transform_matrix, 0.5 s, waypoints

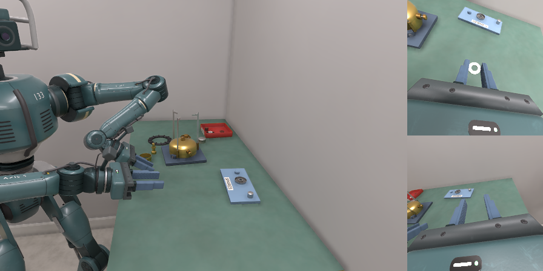R 561 98 203, 58 79 -21, 81 -59 0, 40. L 396 249 118, 57 59 -57, 72 -69 0, 26. Base. Camera 970 -365 590, -46 80 -38, 86 52 4
right matrix: 0.121 0.807 0.579 0.561 0.166 -0.591 0.789 0.098 0.979 0.000 -0.205 0.203; gripper: 0.040
left matrix: 0.393 0.723 0.568 0.396 0.416 -0.691 0.591 0.249 0.820 0.004 -0.572 0.118; gripper: 0.026
base: 0.000 0.000 0.000

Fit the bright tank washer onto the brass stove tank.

right matrix: 0.121 0.806 0.579 0.561 0.165 -0.591 0.789 0.097 0.979 0.000 -0.205 0.203
left matrix: 0.393 0.722 0.569 0.397 0.416 -0.692 0.591 0.248 0.820 0.004 -0.572 0.118; gripper: 0.000
base: -0.010 0.014 0.000
